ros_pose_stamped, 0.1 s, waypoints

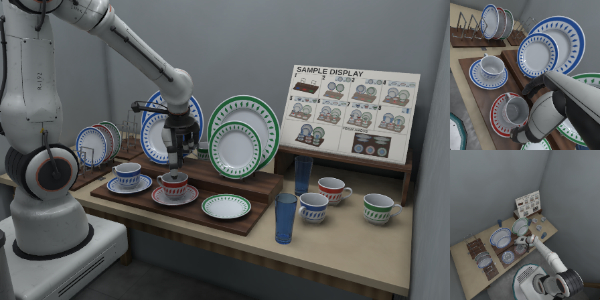R 486 -55 886, -11 -7 -99, 86 49 -13, 98, tips 21 7 177, 33 126 178, 9 126 178, -14 59 93, -31 55 84. Base. Camera -469 -672 1367, 85 40 -35, 43 -90 1
pose: {position: {x: 0.4858, y: -0.0554, z: 0.8863}, orientation: {x: -0.503, y: -0.862, z: 0.058, w: 0.027}}
gripper: {position: 0.0977}
thumb: {thumb_x: 0.0210, thumb_y: 0.0068, thumb_z: 0.1767}
index: {index_x: 0.0334, index_y: 0.1259, index_z: 0.1782}
middle: {middle_x: 0.0093, middle_y: 0.1258, middle_z: 0.1780}
ring: {ring_x: -0.0141, ring_y: 0.0586, ring_z: 0.0926}
little: {little_x: -0.0306, little_y: 0.0553, little_z: 0.0840}
base: {forward: 0.0000, left: 0.0000, turn_left: 0.000}

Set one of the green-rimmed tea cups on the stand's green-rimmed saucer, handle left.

pose: {position: {x: 0.4884, y: -0.1315, z: 0.9063}, orientation: {x: -0.571, y: -0.818, z: 0.059, w: 0.036}}
gripper: {position: 0.0989}
thumb: {thumb_x: 0.0209, thumb_y: 0.0060, thumb_z: 0.1767}
index: {index_x: 0.0343, index_y: 0.1251, index_z: 0.1781}
middle: {middle_x: 0.0093, middle_y: 0.1273, middle_z: 0.1780}
ring: {ring_x: -0.0141, ring_y: 0.0576, ring_z: 0.0936}
little: {little_x: -0.0294, little_y: 0.0553, little_z: 0.0833}
base: {forward: -0.0005, left: 0.0003, turn_left: 0.000}
